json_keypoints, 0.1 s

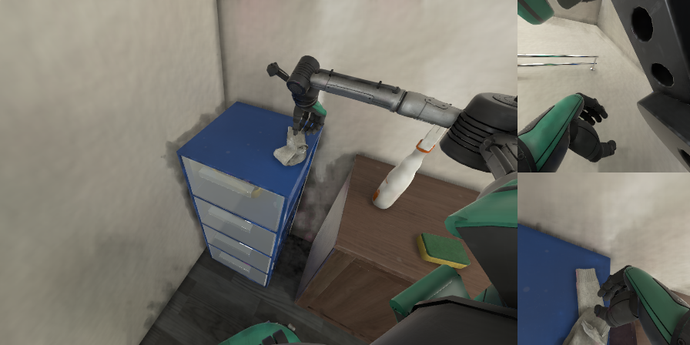R 560 -402 280, 6 10 -99, 35 -93 -7, 14, tips 15 32 124, 21 61 126, 4 62 126, -13 62 122, -28 64 109. L 198 194 121, 93 -18 -31, -31 5 -95, 42, tips 15 -18 124, 21 -75 125, 4 -76 125, -12 -76 122, -27 -78 109. Base. Head -25 41. Camera 119 -36 658, 61 -32 -72, -42 -91 4
{"right": {"points": [553.2, -414.5, 399.3, 554.0, -386.6, 281.4, 566.0, -418.3, 278.8], "thumb": [15.2, 32.4, 124.5], "index": [20.9, 61.4, 125.6], "middle": [4.3, 61.5, 125.7], "ring": [-12.6, 62.2, 121.8], "little": [-28.0, 64.1, 109.4]}, "left": {"points": [86.3, 214.6, 158.4, 188.9, 195.1, 91.5, 207.9, 191.9, 150.7], "thumb": [14.6, -18.1, 124.4], "index": [21.0, -75.1, 125.2], "middle": [4.1, -75.6, 124.9], "ring": [-12.4, -76.1, 121.7], "little": [-27.3, -78.0, 109.1]}, "base": [0.0, 0.0, 0.000], "head": [-0.439, 0.719]}

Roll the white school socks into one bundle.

{"right": {"points": [569.1, -423.3, 410.1, 564.0, -392.0, 292.1, 586.9, -432.1, 289.5], "thumb": [15.2, 25.9, 124.5], "index": [20.9, 67.7, 125.6], "middle": [4.4, 66.5, 125.9], "ring": [-12.6, 66.7, 121.9], "little": [-27.9, 69.0, 109.3]}, "left": {"points": [86.3, 214.5, 158.4, 188.9, 195.0, 91.5, 208.0, 191.8, 150.7], "thumb": [14.6, -17.9, 124.4], "index": [21.0, -74.9, 125.2], "middle": [4.1, -75.8, 124.9], "ring": [-12.5, -76.0, 121.7], "little": [-27.0, -77.9, 109.4]}}
